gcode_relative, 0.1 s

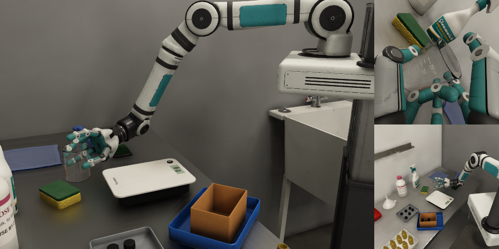R 714 346 951, 34 92 -21, 94 -35 0, 57, tips 0 -62 148, 81 -27 147, 14 20 153, -13 21 153, 20 5 94. Camera 68 1133 1364, 33 -89 -30, -94 -35 0

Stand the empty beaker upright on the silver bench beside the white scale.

G91 G1 X0.0 Y0.0 Z0.0 A0.0 B0.0 C0.0 S78.8
M100 (thumb) 0.0 -2.6 -0.7
